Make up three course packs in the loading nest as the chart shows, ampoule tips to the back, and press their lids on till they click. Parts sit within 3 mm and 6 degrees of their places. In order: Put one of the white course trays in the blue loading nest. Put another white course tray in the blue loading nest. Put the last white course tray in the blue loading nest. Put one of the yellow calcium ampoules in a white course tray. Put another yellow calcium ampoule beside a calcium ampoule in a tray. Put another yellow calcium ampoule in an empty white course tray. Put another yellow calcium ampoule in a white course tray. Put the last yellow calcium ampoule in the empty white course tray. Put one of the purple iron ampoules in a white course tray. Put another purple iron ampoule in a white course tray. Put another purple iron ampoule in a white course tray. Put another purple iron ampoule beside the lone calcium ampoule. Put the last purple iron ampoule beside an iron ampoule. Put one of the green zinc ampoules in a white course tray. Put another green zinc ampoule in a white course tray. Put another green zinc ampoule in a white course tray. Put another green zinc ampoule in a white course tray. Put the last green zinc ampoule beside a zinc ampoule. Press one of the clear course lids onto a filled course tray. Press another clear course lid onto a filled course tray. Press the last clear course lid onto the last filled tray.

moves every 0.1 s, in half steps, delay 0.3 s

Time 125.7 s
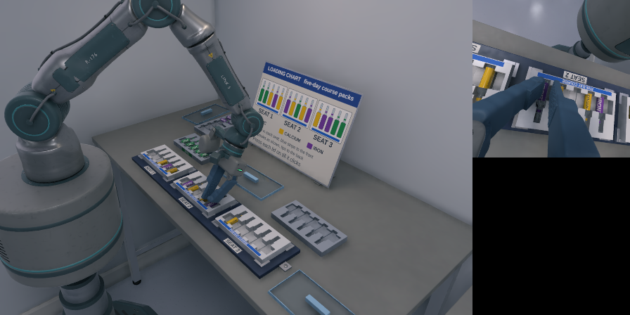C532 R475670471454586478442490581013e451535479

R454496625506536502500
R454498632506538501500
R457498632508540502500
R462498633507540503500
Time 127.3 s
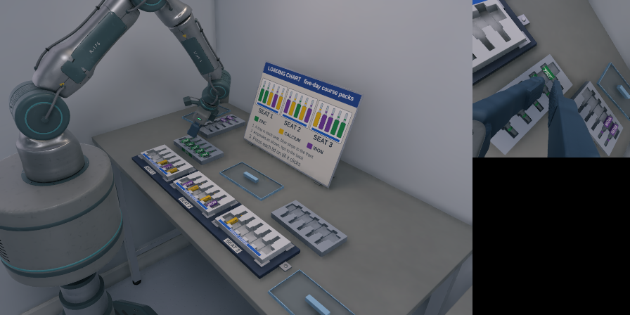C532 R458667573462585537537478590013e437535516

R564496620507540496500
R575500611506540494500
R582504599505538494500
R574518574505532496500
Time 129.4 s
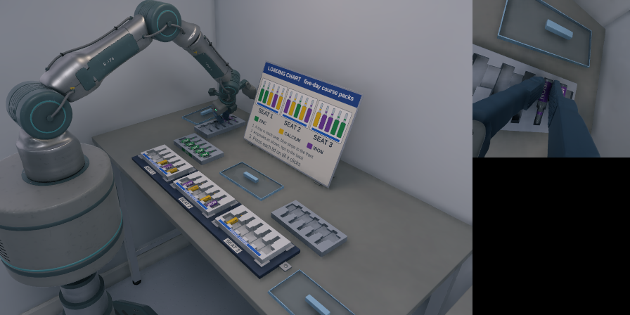C532 R485678616490583555575470559013e441559533

hold
R498498499500500500496
R498492499500500500504
R497482497
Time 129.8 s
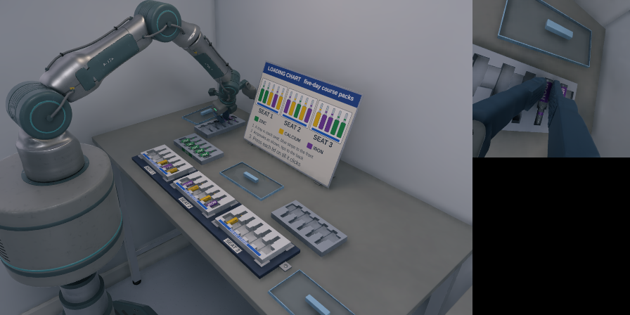C532 R485678616490583555575470559010e441559533

R488458490501496498500
R471442475500490500500
R447446448500482500500
R429464421499476501500
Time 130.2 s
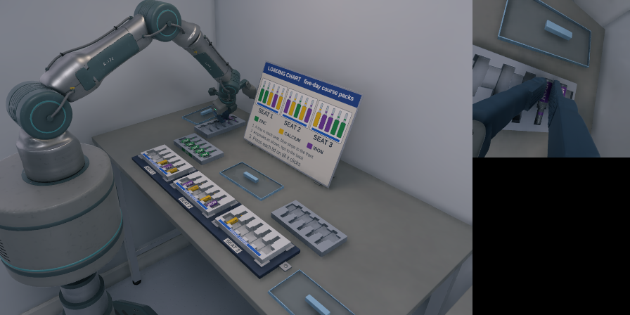C532 R485677616490583555576471559010e441558533

R424482397499470501500
R431492384497466503500
R442500374497464503500
R454500367497466502500
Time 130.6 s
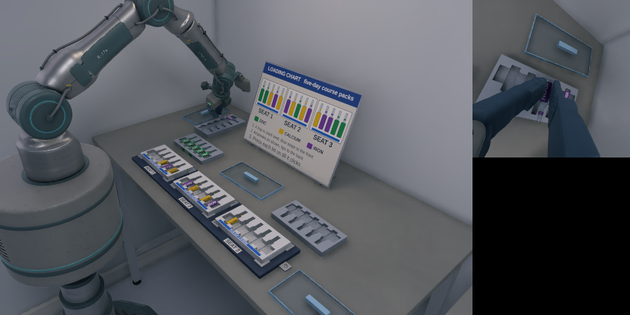C532 R474667604483583554567470568010e436542525

R469500360497466502500
R479500360497466502500
R492500359496464502500
R500500358496464502500
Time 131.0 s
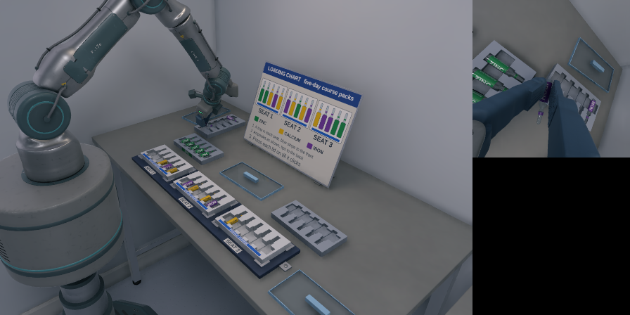C532 R463667579471583547550471582010e437535514

R506500358496466501500
R513500359496466501500
R519500360496466501500
R525500360494466501500
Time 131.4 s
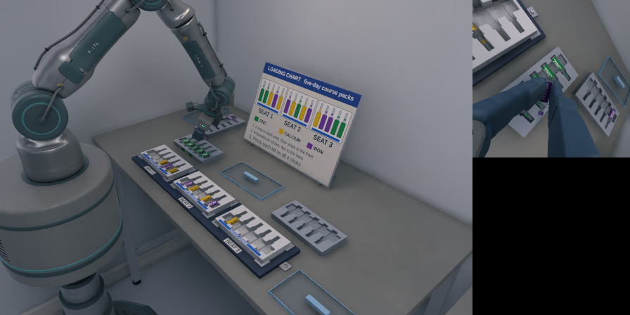C532 R462667551460583538529472591010e442532501

R531500362494466501500
R534500362496464500500
R536500362496464500500
R539500364496466500500
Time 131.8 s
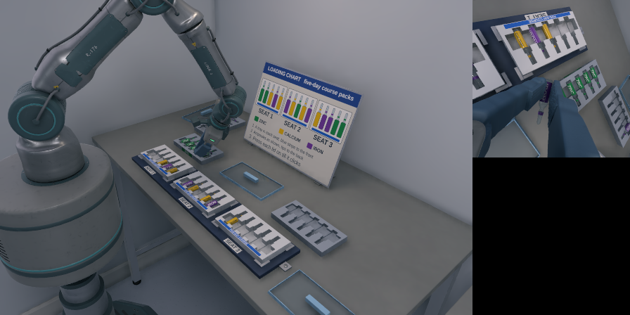C532 R466667526453583529510473596010e446533492

R543498366494466499500
R545498366494466499500
R549498366496466499500
R551498367496466499500
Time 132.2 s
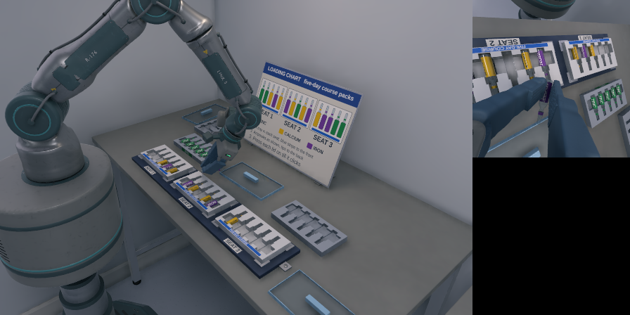C532 R474667496447584515485474595010e453536478

R550500367496466499500
R552500370494466498500
R550500377496468498500
R547500393496472500500
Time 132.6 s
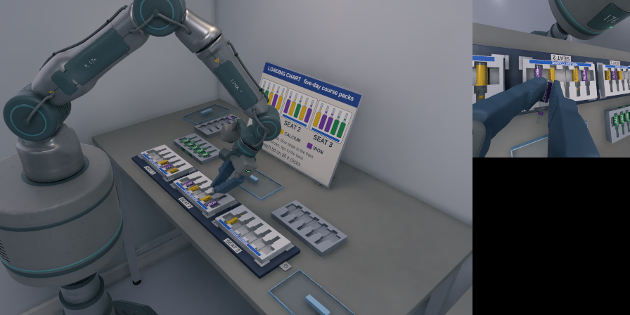C532 R483667472446584503466474590010e456540470

R532502425496480500500
R517502458497488498500
R505500484
R501498496
